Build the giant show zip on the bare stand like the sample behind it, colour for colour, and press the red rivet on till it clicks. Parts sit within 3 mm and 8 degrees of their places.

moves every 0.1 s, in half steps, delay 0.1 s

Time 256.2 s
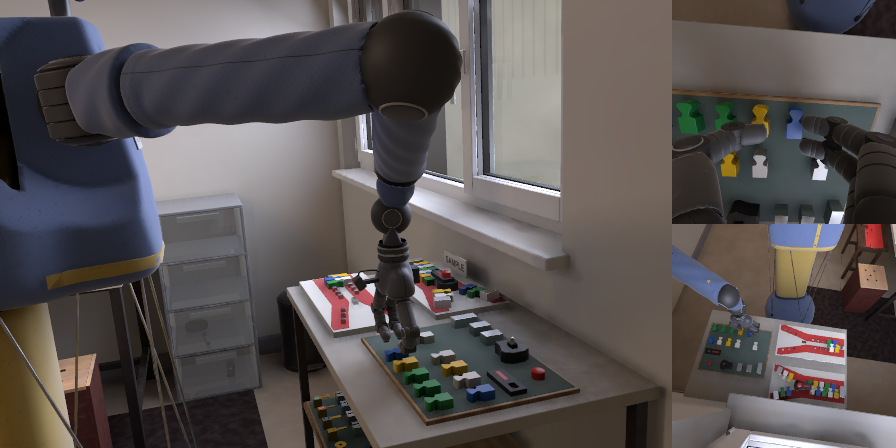C512 R522623518500600501475499597039t500468659i515530661m485530660e517491427

R518506419
R513504444
R509502467
R502502486
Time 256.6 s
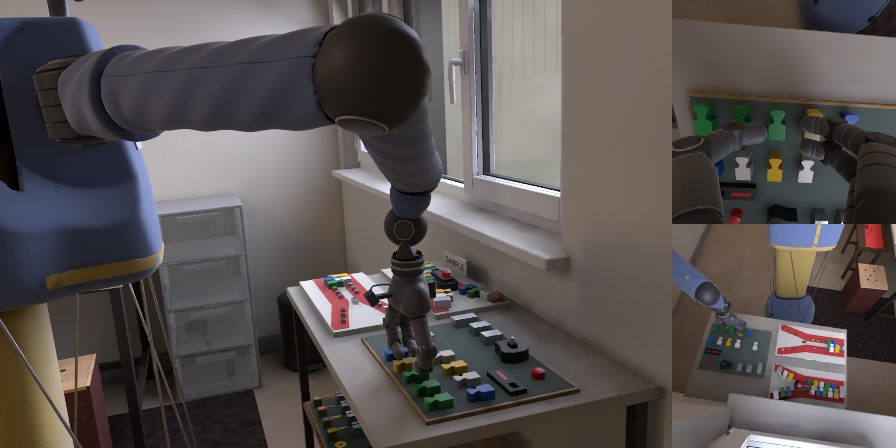C512 R526624502500600501475499597039t500468659i515530661m485530660e506493410

Re482500481
R497500503
R497498503499500501500
hold
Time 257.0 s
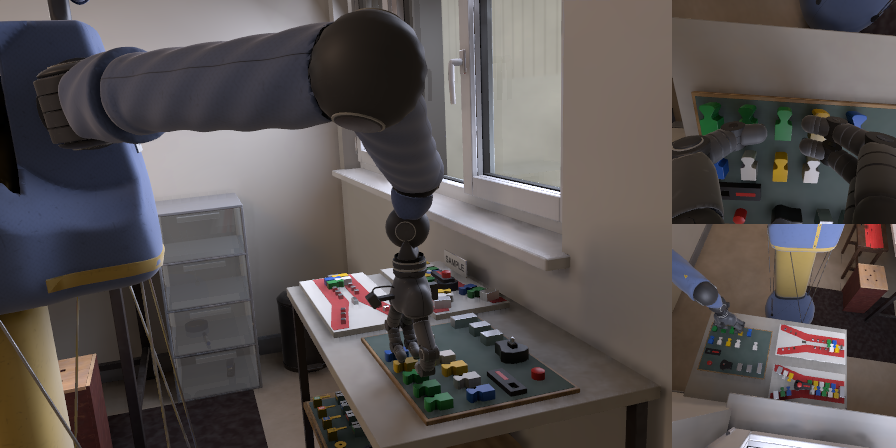C512 R527625501500600500475500597039t500468659i515530661m485530660e505492409

hold
R497516503500502500500t500507500i500495500m500496500e490506488
R496526504t500508500m500495500
R496520504i500494500m500495500
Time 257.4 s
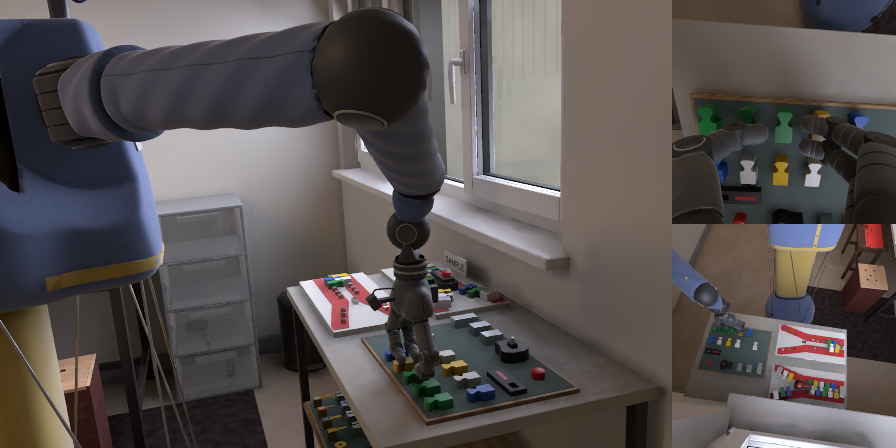C512 R527627500499600500476500597034t500472659i515527661m485528660e505491409

R499508504i500494500m500495500
R499502501i500494500m500495500
Rt500501500i500494500m500495500
Rt500502500i500494500m500495500
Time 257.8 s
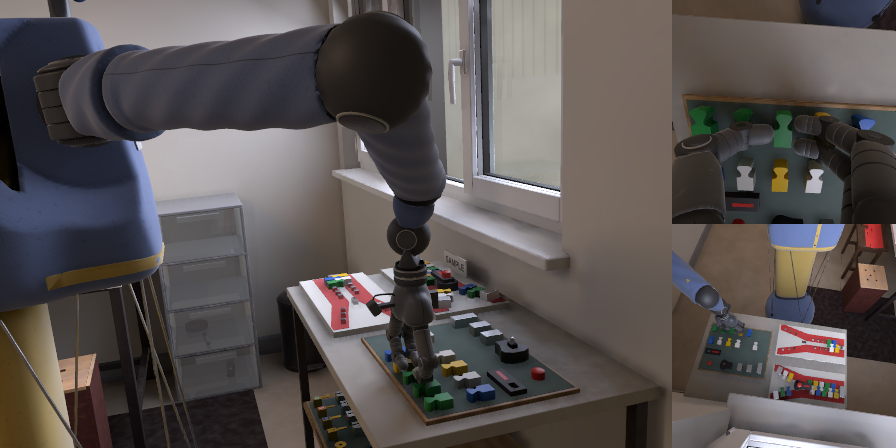C512 R527629501499600500476500597022t500477659i515520661m485522660e506492410

R497500503t500503500i500494500m500495500
Rt500504500i500494500m500495500
Rt500500499i500499499m500499500
Rt500502498i500498498m500499499
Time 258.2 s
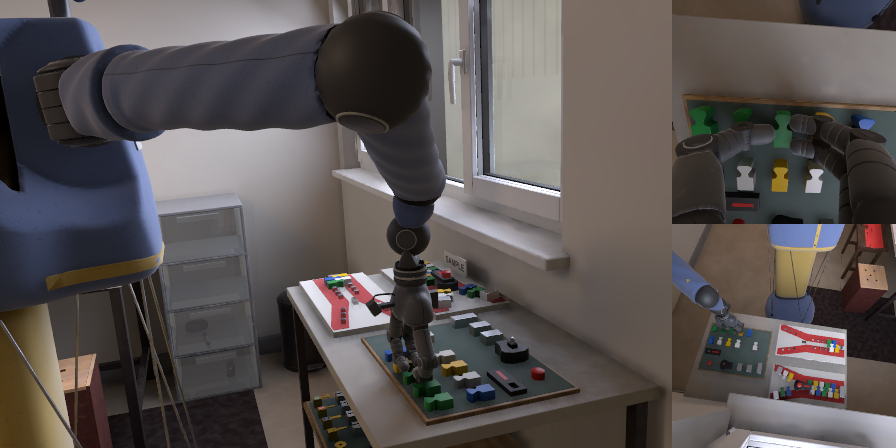C512 R527628501499600500476500597016t500478660i515515661m485518661e506492410

Rm500498499
Rm500498499
Rt500504499i500496499m500497499
Rt500505498m500496498
Ri500495498
R497500503t500506497m500495498
R497490506
R495476512
R491466530
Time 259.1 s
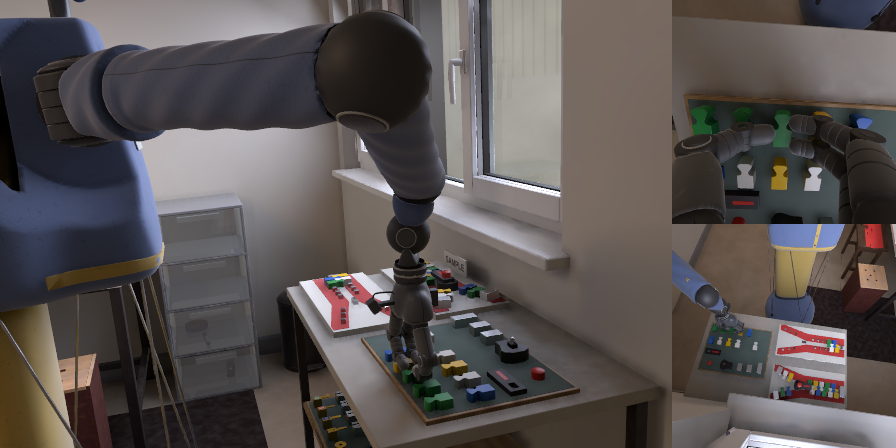C512 R527627501499600500476500597016t500478659i515515660m485518660e506492410

R487464556
R481474586e533492544
R477486610e548496569
R475492618e551500583
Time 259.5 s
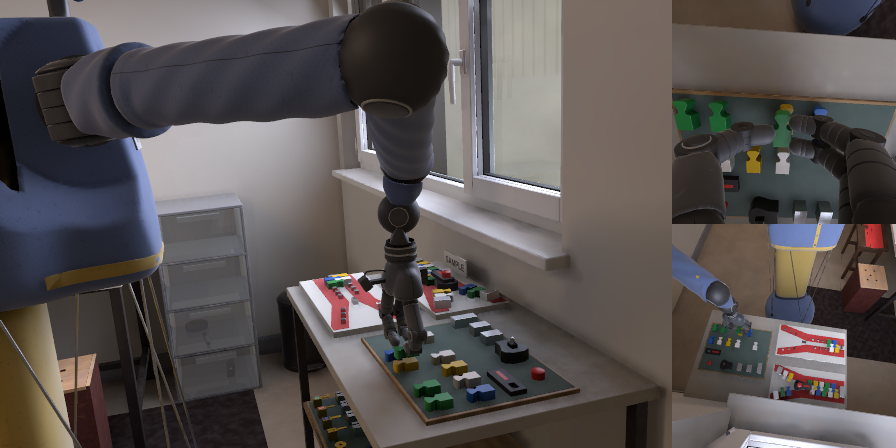C512 R524620515500600500476500597016t500478659i515515660m485518660e512489419

R473494617e546504583
R473492617e540504581
R473494617e536508585
R473494620e531512584
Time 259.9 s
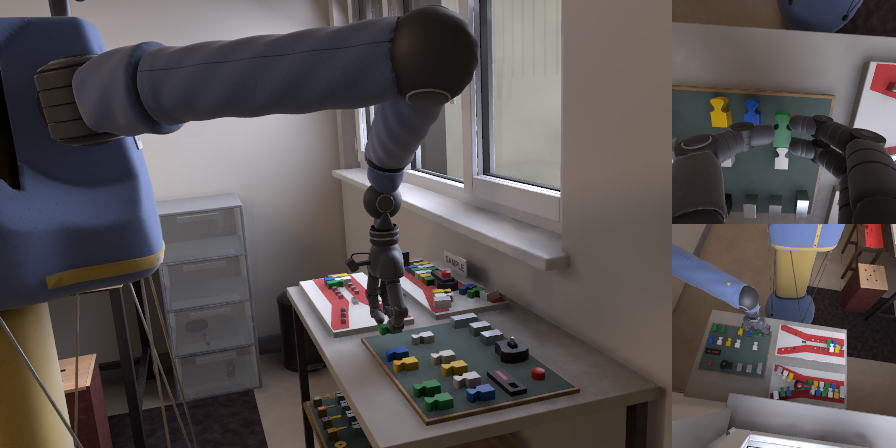C512 R518619541499600500476500597016t500478659i515515660m485518660e526488445

R472498619e526514584
R475498618e522512586
R475496618e517508587
R473496620e513508586
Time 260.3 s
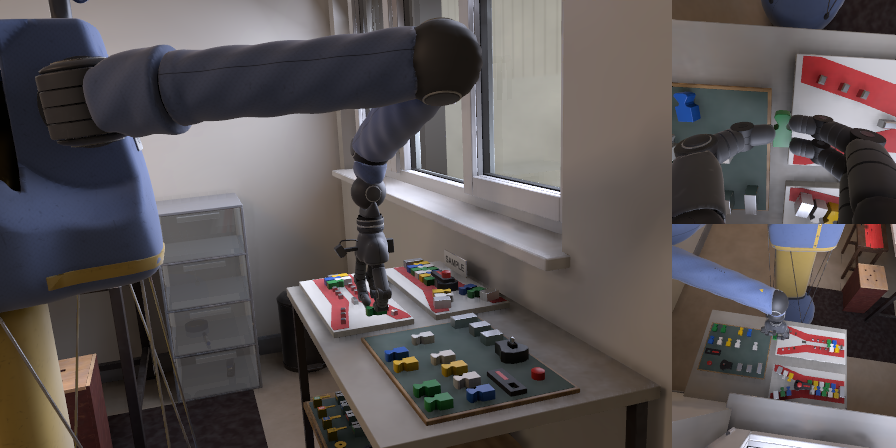C512 R513618567499600500476500597016t500478659i515515660m485518660e534489472

R472502619e509516582
R473500617e504512580
R475500618e500512582
R475502618e497514579
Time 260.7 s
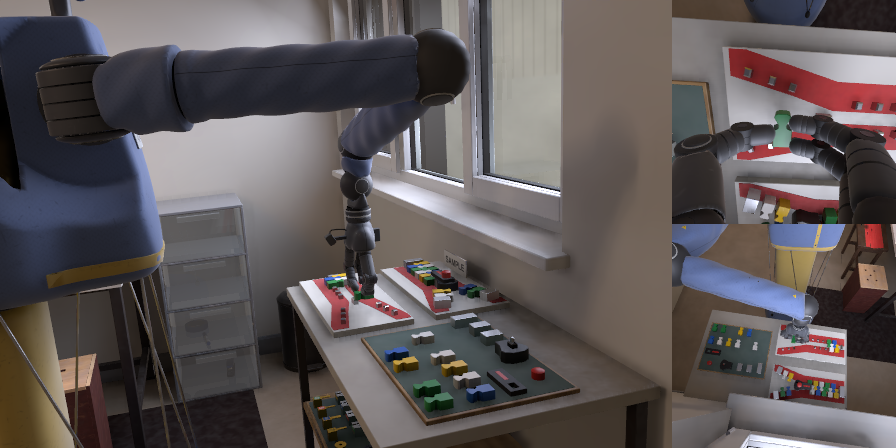C512 R507618594499600500476500597016t500478659i515515660m485518660e537490500

R473506617e495516579
R475504618e490512578
R475504616
R477504604
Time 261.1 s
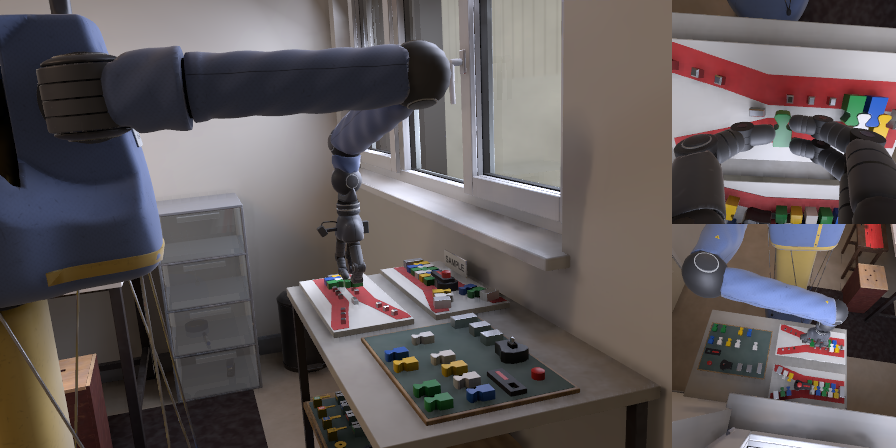C512 R502619620499600500476500597016t500478659i515515660m485518660e534492526

R481504588501498499500
R485504563
R490502540
R494502519
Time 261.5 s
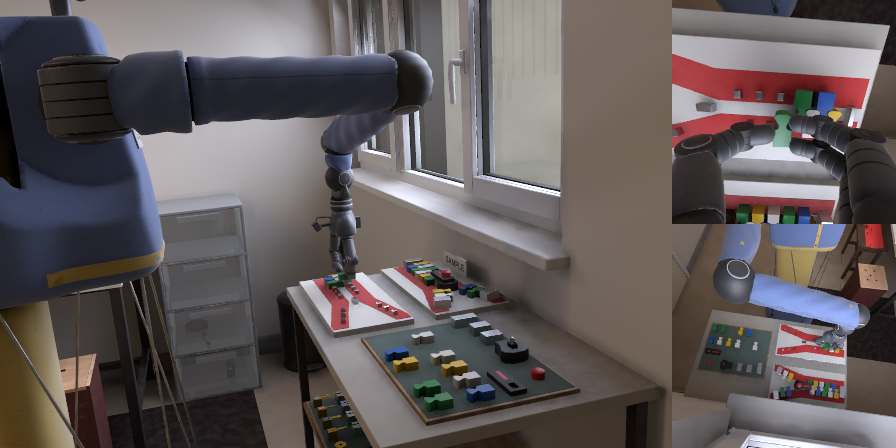C512 R498619637499600500475500597016t500478659i515515660m485518660e529495544

hold
hold
hold
Re510496474
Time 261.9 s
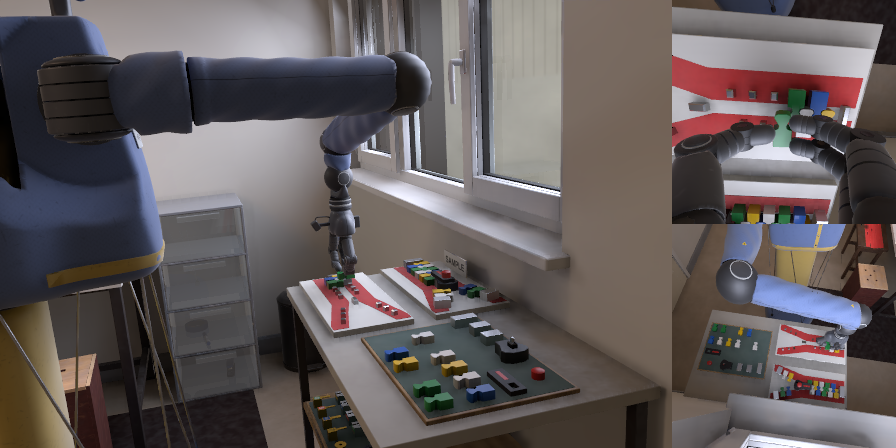C512 R498619638499600500475500597016t500478659i515515660m485518660e528496546

R497506500500502500500
R497510500
R497512500501502499500
R497512500
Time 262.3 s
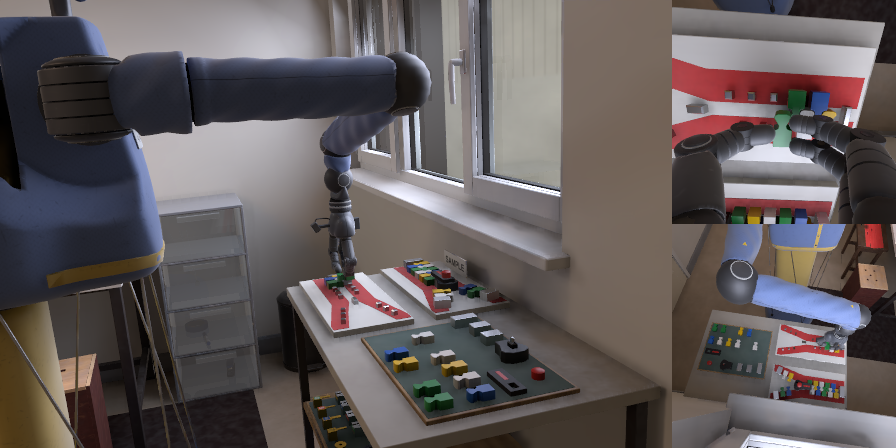C512 R498621638499600500476499597016t500478659i515515660m485518660e528496546

R497510503
R497510506
R496510504
R497512503
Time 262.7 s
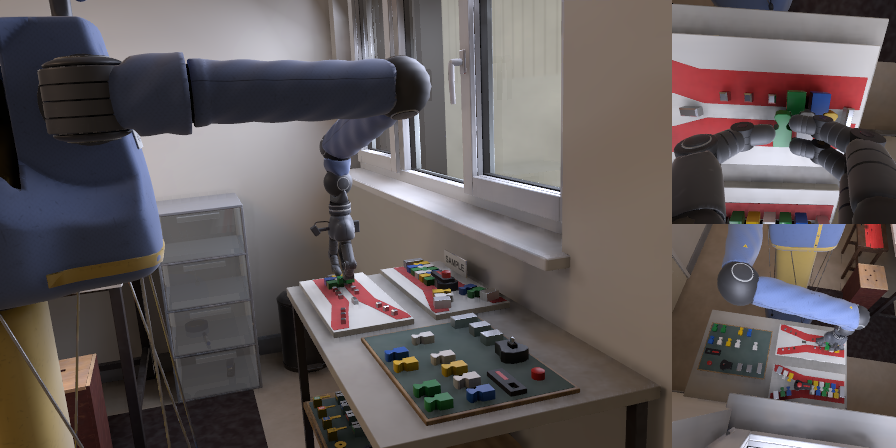C512 R497623638500600501476499597016t500478659i515515660m485518660e528497546

R499512501
R499512501
R499508501
hold
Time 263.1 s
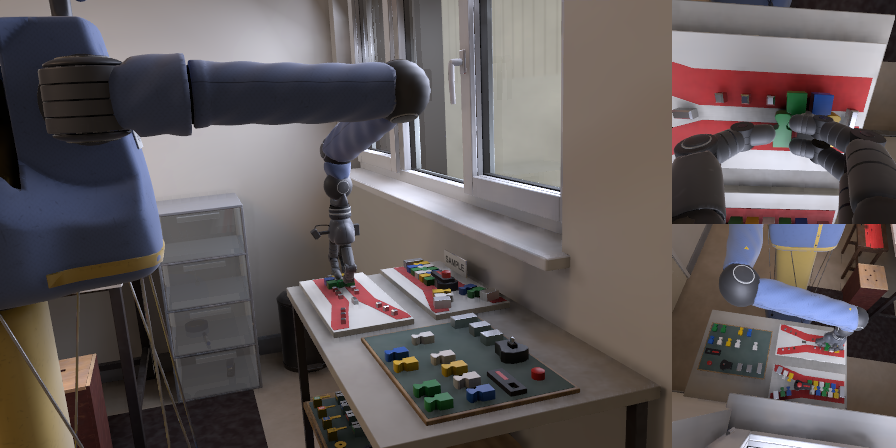C512 R497625638500600501476499597016t500478659i515515661m485517660e528499547

hold
R499502501t500504498i500496498m500497499
R499504501t500501499i500499499m500499499
Rt500499500i500501500m500501500
Rt500498500i500502500m500502500
R497496500t500496500i500504500m500504500
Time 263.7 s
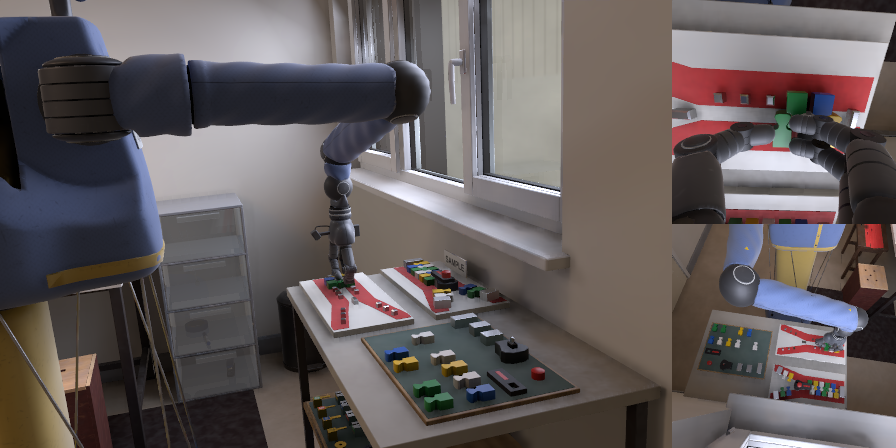C512 R498626638500600501476499597016t500478659i515515660m485517660e528500547

R499492499t500495500i500505500m500505500
R504490487t500491500i500514500m500511500
R512488470t500494500i500512500e519484447
R523488440e528482414
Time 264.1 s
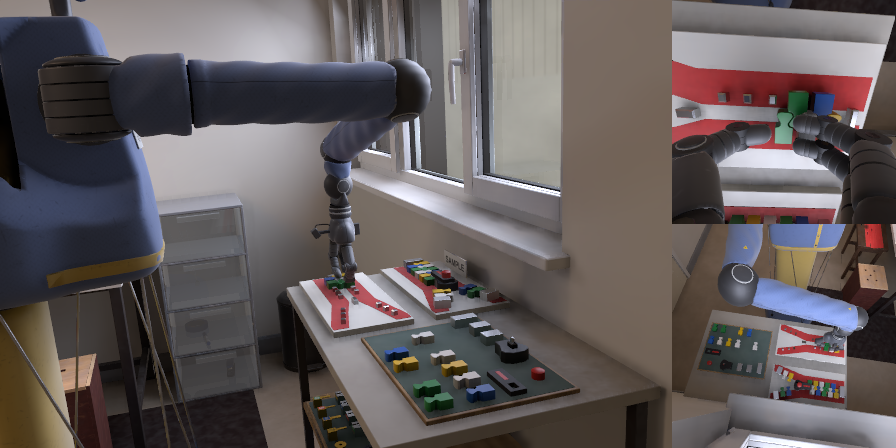C512 R498624637500600501477499597028t500472659i515522661m485523660e529499545

R533490411e534486381
R539494397499500501500e532490369
R539494397e526486369
R539500397e522488365
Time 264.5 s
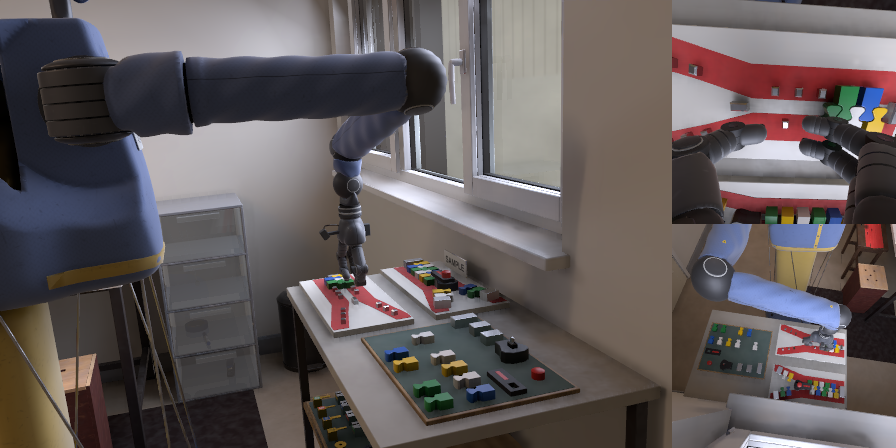C512 R505622619500600501476499597040t500468659i515530661m485530660e534495527

R540500398e516490362
R540500398e509492361
R539502397e502494363
R539504397e496496363
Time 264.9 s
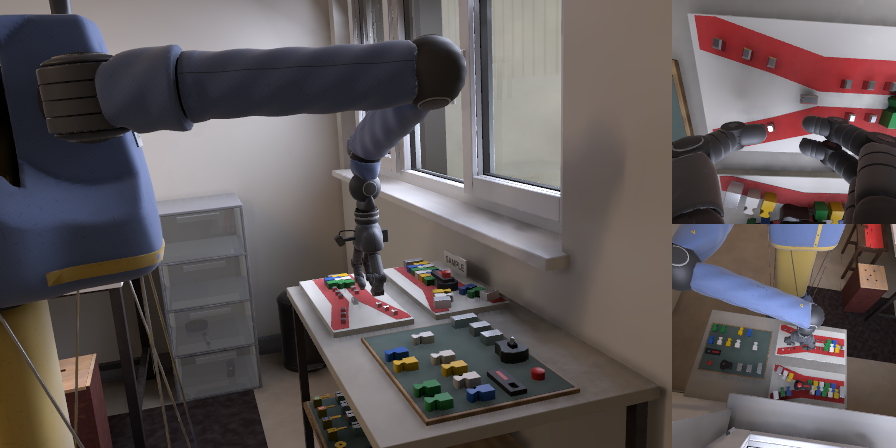C512 R515621596500600501476499597040t500468659i515530661m485530660e537491504

R541502397
R541506397
R539510397499498499500e478500368
R539508399e475496374
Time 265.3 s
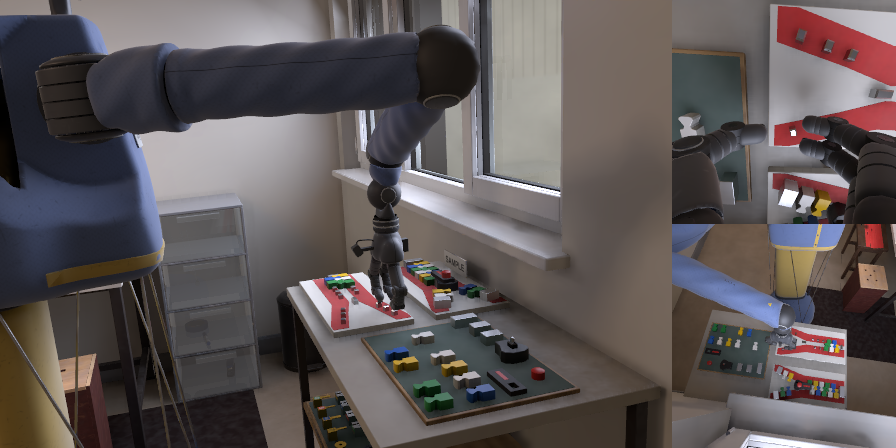C512 R524622573499600501476499597040t500468659i515530661m485530660e535491479

R537506401e470500377
R535506412499500501500
R527514424
R521506448
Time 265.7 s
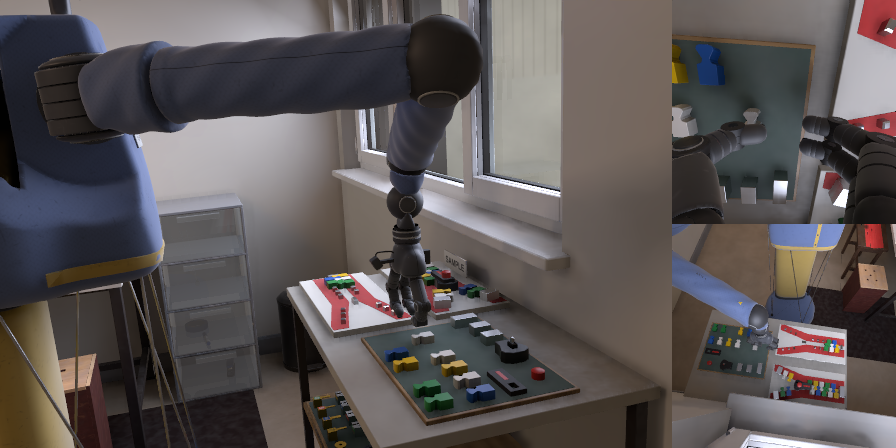C512 R533624551499600500475499597040t500468659i515530661m485530660e531489458

R513504468
R504502487
R500500497
hold
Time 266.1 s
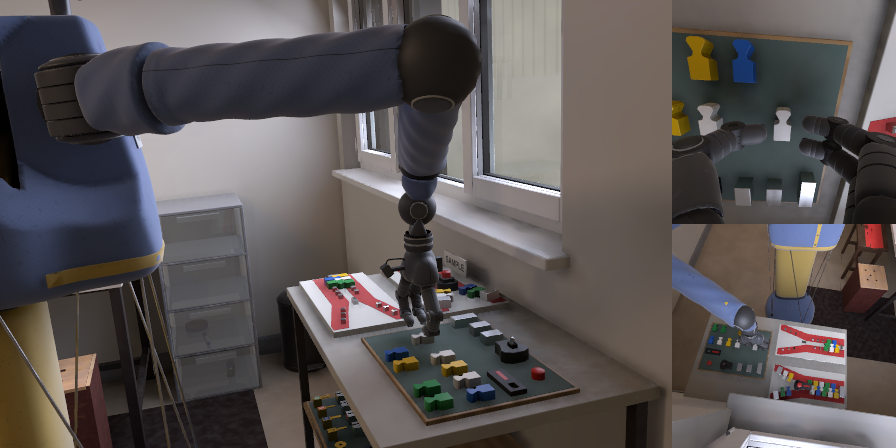C512 R536625543499600500475499597040t500468659i515530661m485530660e528490450

hold
R497514503t500506500i500495500m500496500
R496526502t500507500m500495500
R497520500i500494500m500495500
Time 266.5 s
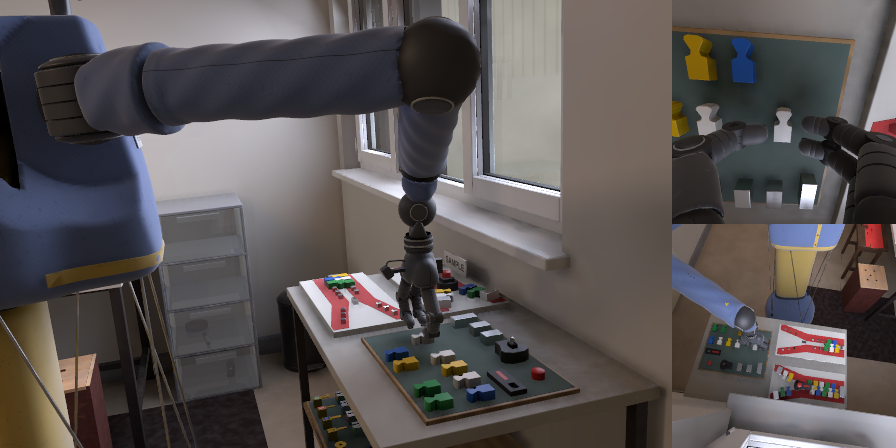C512 R536627543499600500475500597035t500471659i515528661m485528660e528491450

R499508501i500494500m500495500
Rt500501500i500494500m500495500e491498475
Rt500502500i500494500m500495500
Rt500503500i500494500m500495500
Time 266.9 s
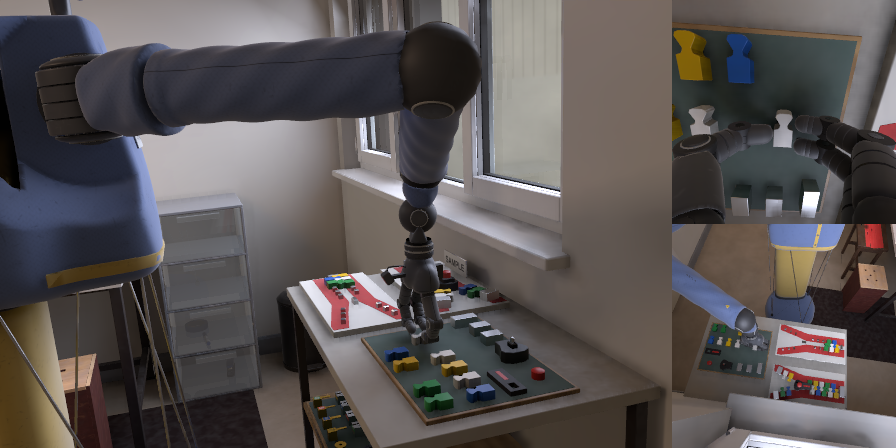C512 R537629543499600500475500597024t500475659i515521661m485522660e529492451

Rt500504500i500494500m500495500
Rt500504499i500494499m500495500
Rt500504499i500494499m500495500
Rt500501499i500499499m500499499
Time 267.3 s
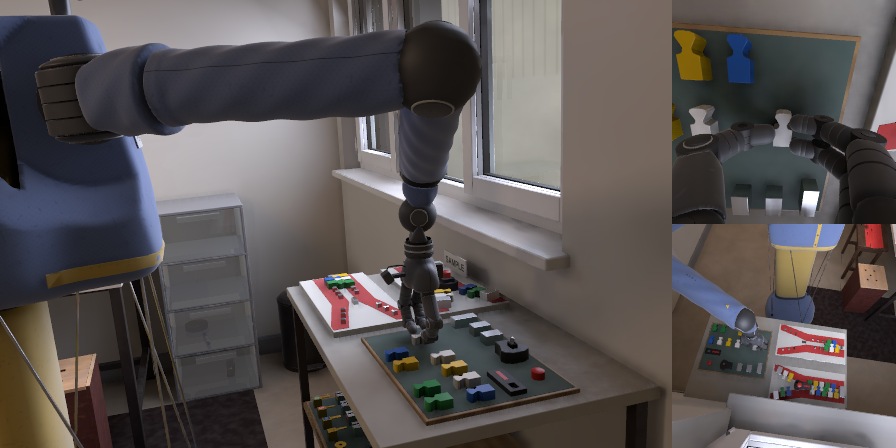C512 R537628543499600500475500597016t500478659i515516661m485518660e529492451

Rt500503498i500498498m500498498
Rt500504497i500497497
Rt500505498i500495498m500496499
Rm500495499
hold
R496500502t500506497m500495498
R493492507500494500500
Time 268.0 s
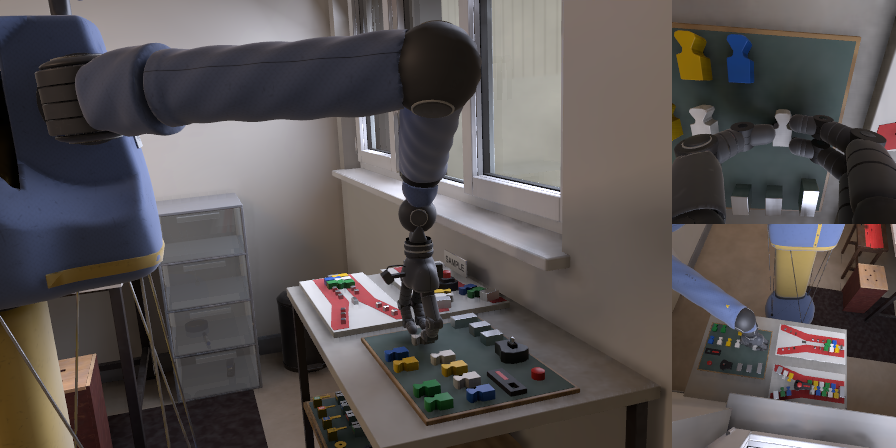C512 R537628543499600500475500597016t500478659i515515661m485517660e529492451

R491482516500484500500
R480476539500462500500e502486507
R467476562500440500500e510484531
R463476575499428499500e513484545
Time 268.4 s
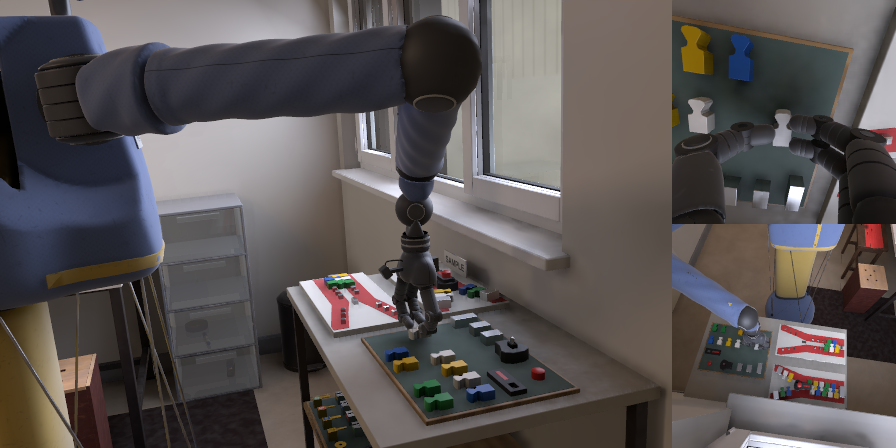C512 R534625547499600500461499592016t500478659i515515661m485517660e530489454

R462478579499424499500e515480552
R460484578500424500500e512482549
R460482578500424500500
R459490577500420500500
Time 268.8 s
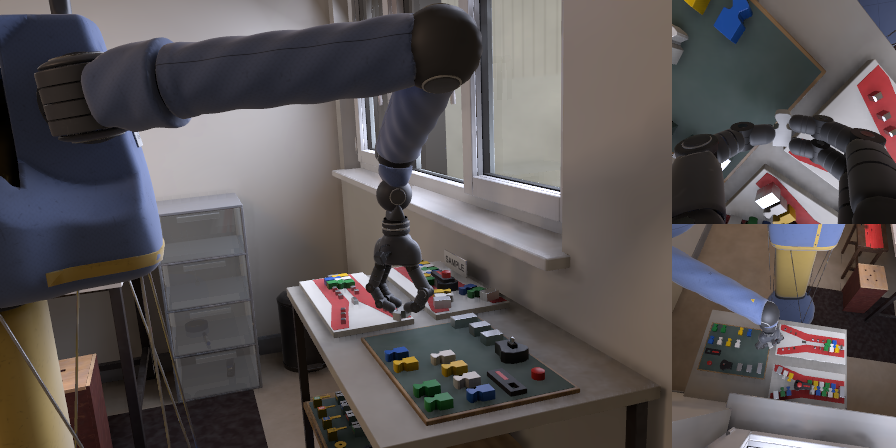C512 R527620563500600500418500557016t500478659i515515661m485517660e534483472

R461488581500418500500e506486555
R458494581500418500500e504486564
R458496584500418500500e502488562
R459498582501418501500e499490559
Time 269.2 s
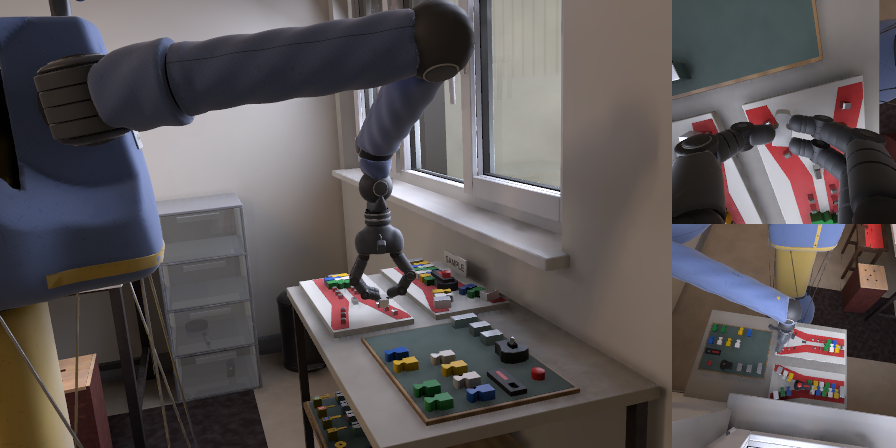C512 R518618580500600499400500498016t500478659i515515661m485517660e536480492

R459500582501418501500
R459500582500418500500
R458500584500418500500e494490563
R456502582503416500500e490484561
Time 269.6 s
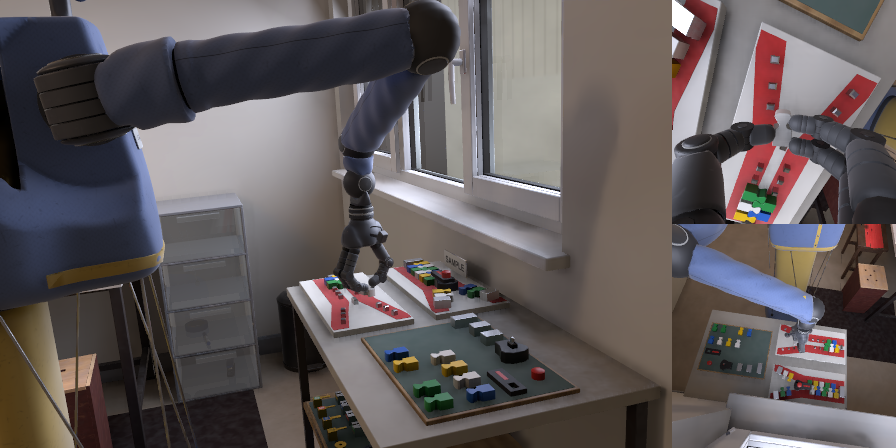C512 R509618599500600499420499439016t500478659i515515661m485517660e535477514

R458504581503416500500
R458504581500418500500
R461504581500420500500
R465506574500426500500
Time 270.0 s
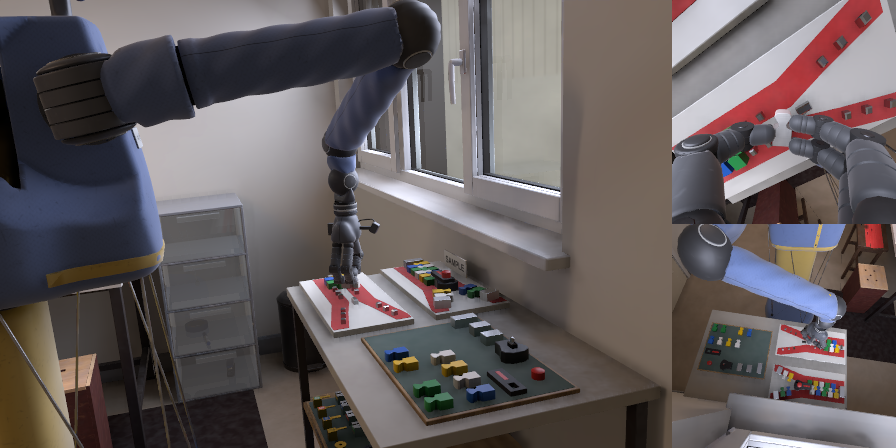C512 R500618617500600499472499404016t500478659i515515661m485517660e530474535

R470504562501438499500e483484542
R478502542503456500500
R484504526501472501500
R492504512500486500500
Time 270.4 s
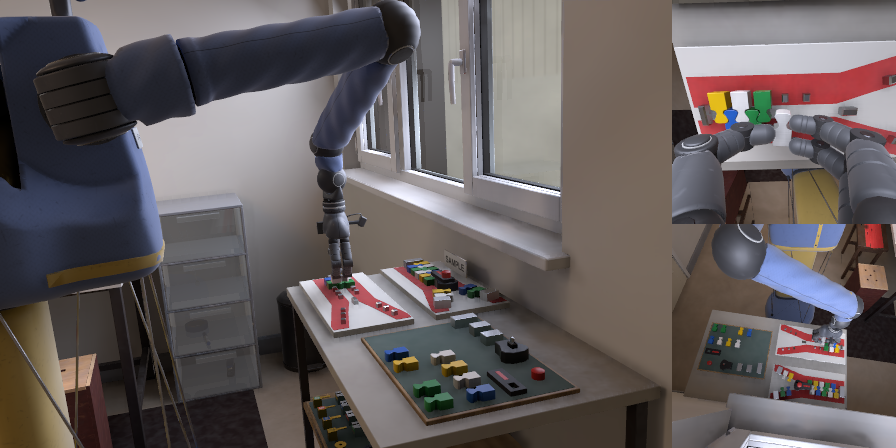C512 R494619630500600499519499402016t500478659i515515661m485517660e525471551

hold
R499500501
hold
R499502501
R499506501
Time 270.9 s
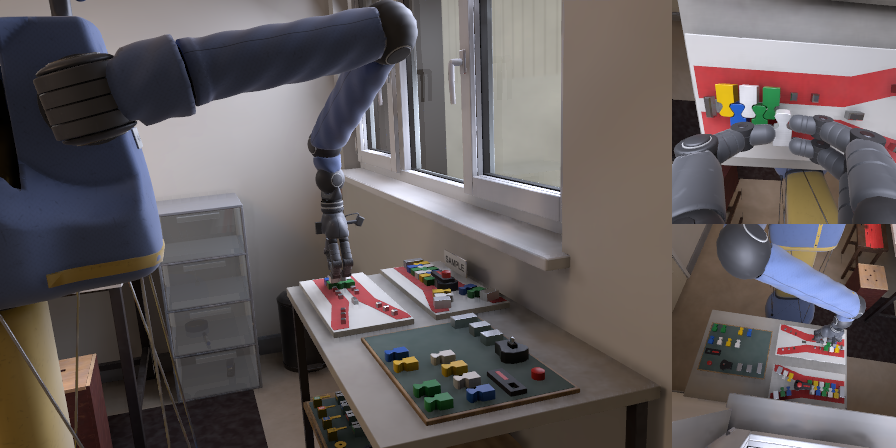C512 R493619631500600499525499403016t500478659i515515661m485517660e524471553

R499510501500502500500
R499512501
R499512501
R497512503
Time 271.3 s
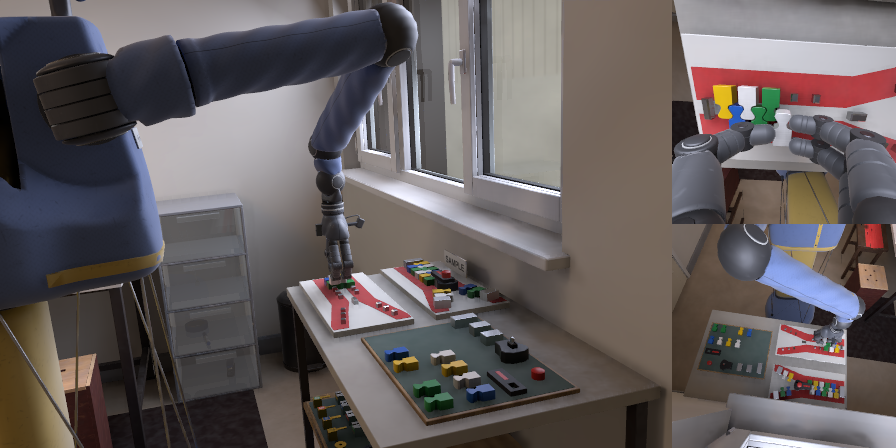C512 R493621632500600500524500403016t500478659i515515661m485517660e524472553

R496510504
R496510504
R497510503
R499512501
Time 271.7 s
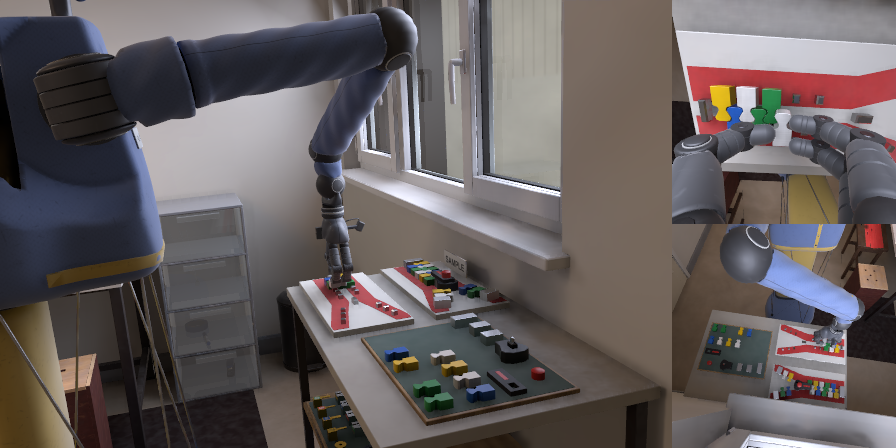C512 R493623632500600499524500403016t500478659i515515661m485517660e524474554

R499512501
hold
hold
Rt500505498
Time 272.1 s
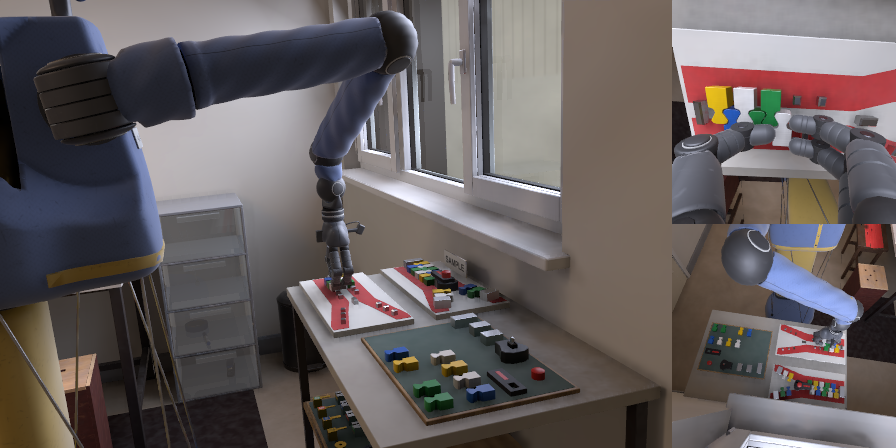C512 R493625632500600499524500403016t500478659i515515661m485517660e524476554

R499504501t500503499i500498499m500498499
Rt500499500i500501500m500501500
Rt500498500i500502500m500502500
Rt500497500i500503500m500503500
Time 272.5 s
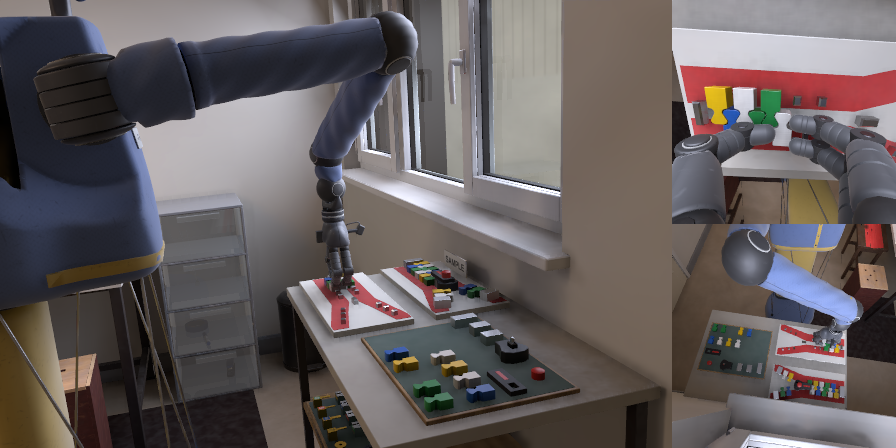C512 R493625632500600500524500403016t500478659i515516661m485517660e524476554

R499498501t500492500i500511500m500509500
R499492499t500488501i500514500m500512500
R501488484t500493500i500511499m500509500
R506488464t500498499m500505500
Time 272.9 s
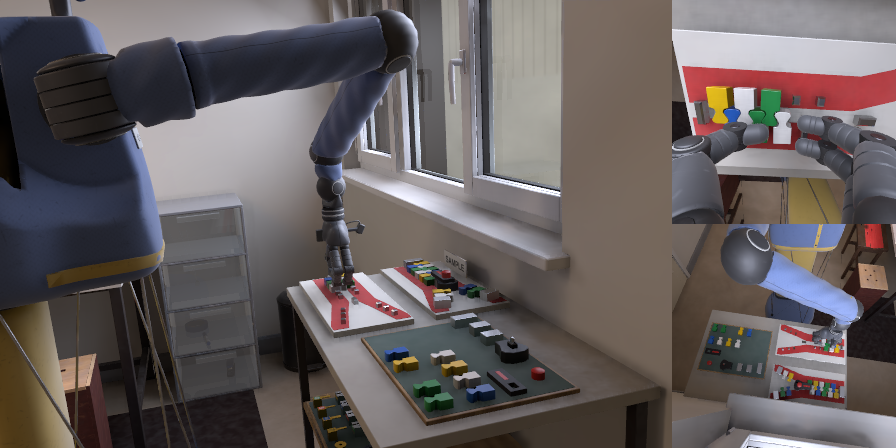C512 R493624632500600500524500403036t500468660i515527661m485527660e524475554

R516490430e528478414
R525492400
R528494384
R528496384
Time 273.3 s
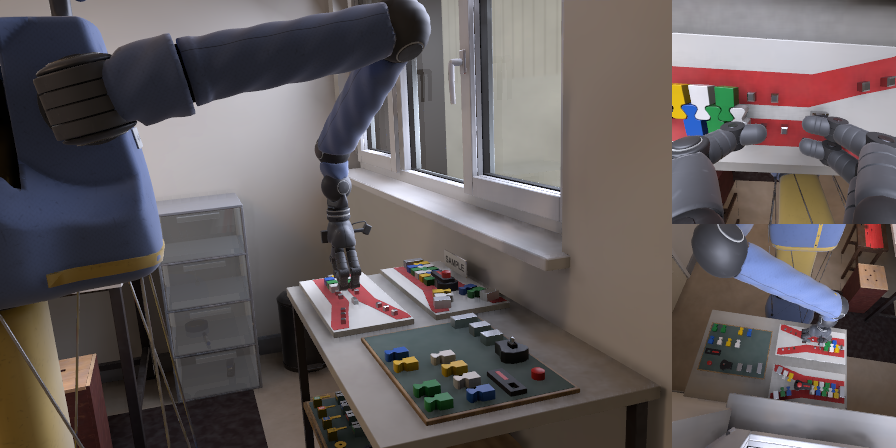C512 R497622614500600500524500403040t500468659i515530660m485530660e528471541

R527498386e523482366
R527500386
R527500386497498500500
R528502384e509492352
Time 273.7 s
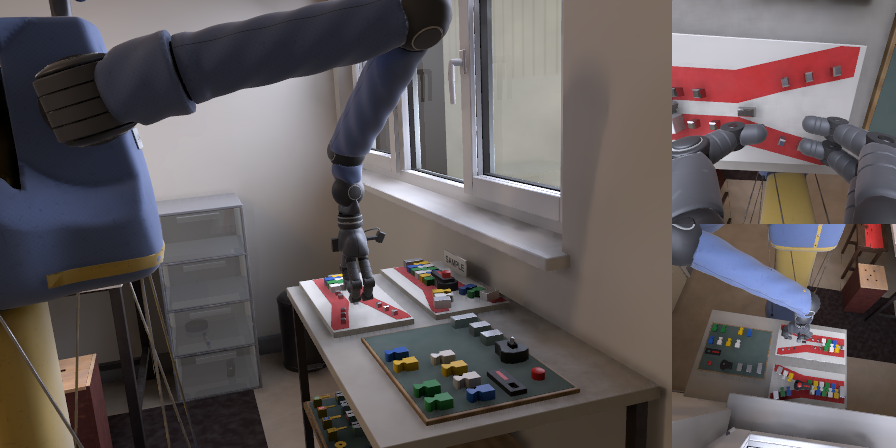C512 R504621588500600500524500403040t500468659i515530660m485530660e533467516

R528504384e502492354
R527504386e494496353
R527504386e489500348
R527506386e481502346
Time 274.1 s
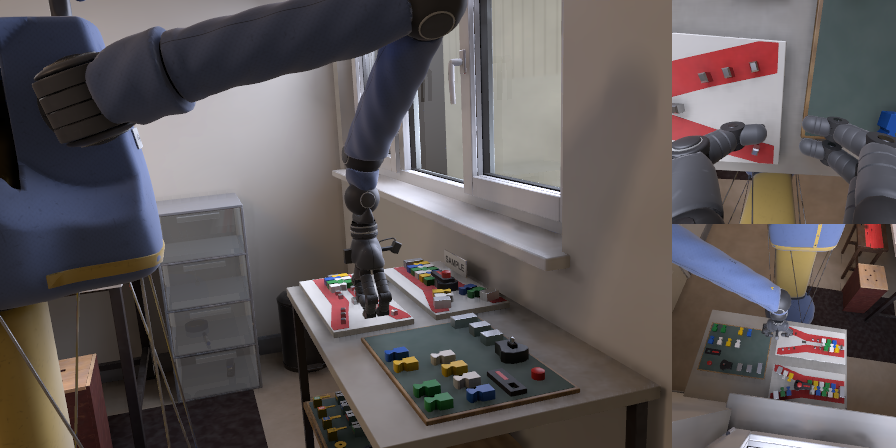C512 R511622562500600500525500403040t500468659i515530660m485530660e534465491

R528508387e474504348
R528510390e467508350
R525508400e464510363
R518508416e464514380
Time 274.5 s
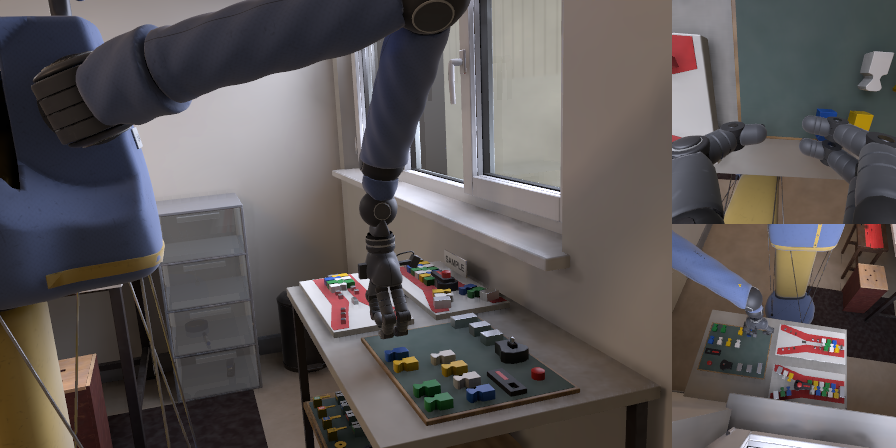C512 R518624537500600500525500403040t500468659i515530660m485530660e529464464

R513506441499500499500e468526396
R507504466e473538409
R502502486e481532438
hold
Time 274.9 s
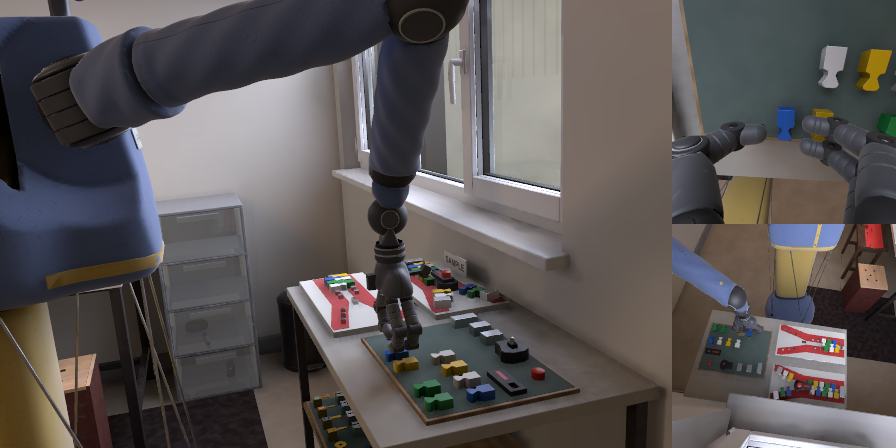C512 R521625525500600500525500403040t500468659i515530660m485530660e524468446

hold
hold
hold
hold
R497514500t500508500i500495500m500495500e487536455
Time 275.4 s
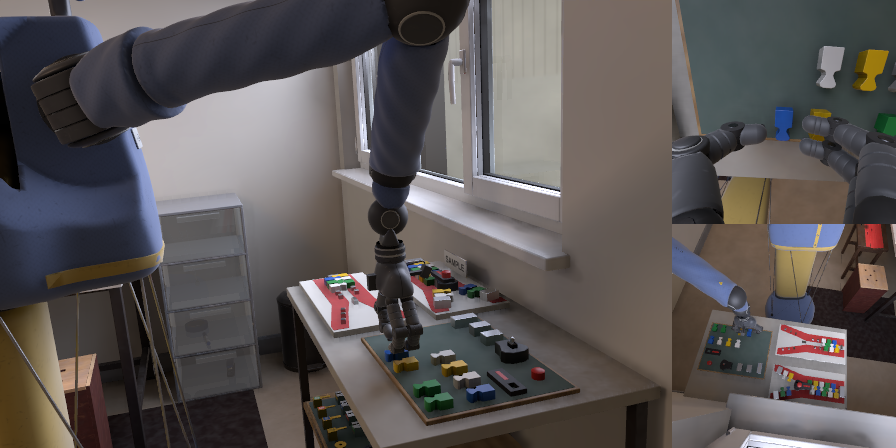C512 R521625525500600499525499403040t500468659i515530660m485530660e524469445

R497526500e487560450
R499520499i500495500m500495500e485550451
R499508501i500495500m500495500e484534455
R497502503i500495500m500495500e484522458
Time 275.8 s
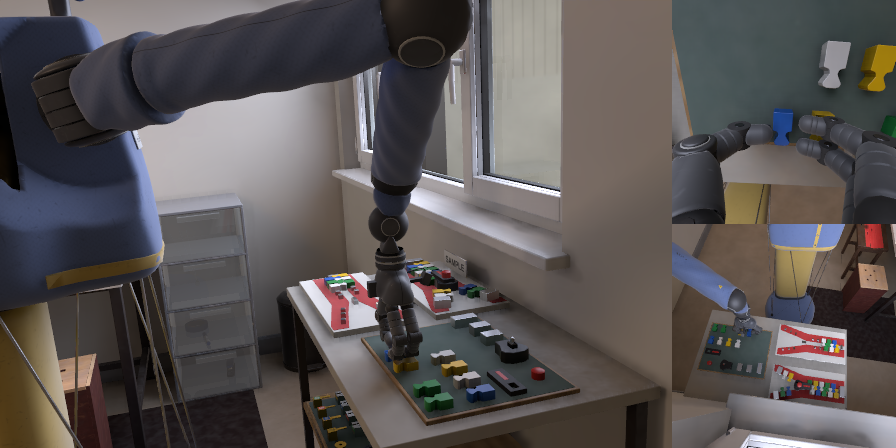C512 R521628525500600499525499403028t500475659i515526660m485525660e524476442

Rt500501500i500495500m500495500e486514468
Rt500502500i500495500m500495500
Rt500503500i500495500m500495500
Rt500504500i500495500m500495500
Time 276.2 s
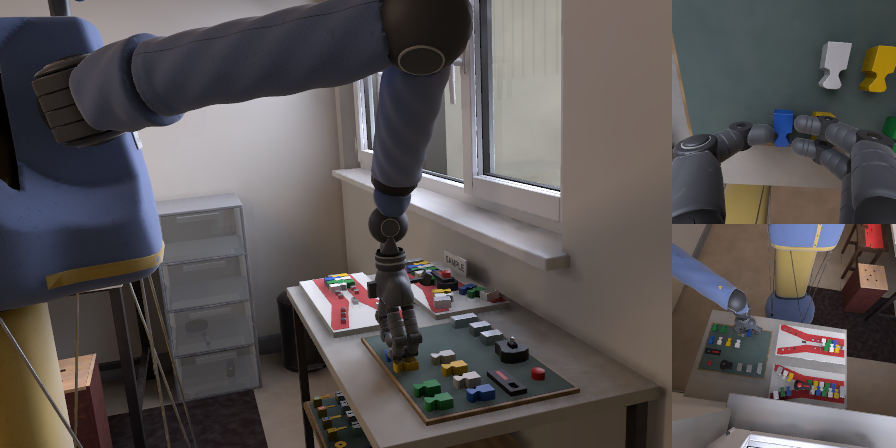C512 R521629525500600499525499403021t500477659i515520660m485520660e524478442

Rt500504500i500495500m500495500
Rt500500499i500499500m500499500
Rt500502498i500498498m500498498
hold
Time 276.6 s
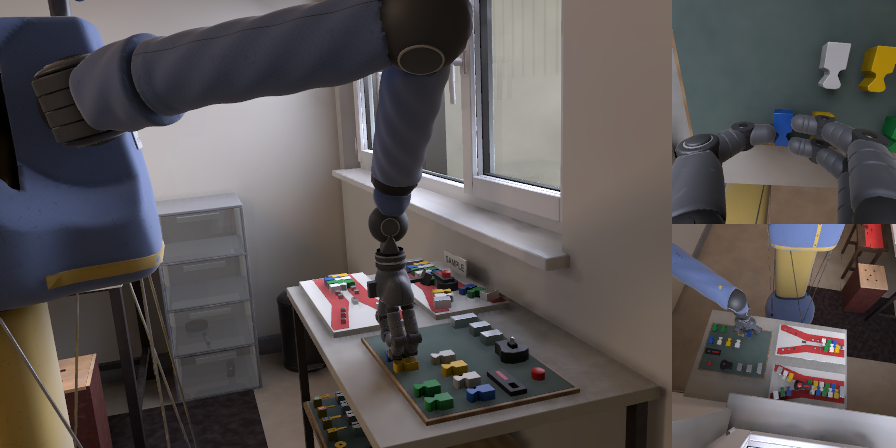C512 R521628525500600499525499403016t500478659i515517661m485516661e524478441

Rt500503498
Rt500505498i500496499m500497499
Rm500496499
R497498503i500495499
R495492512e486518462
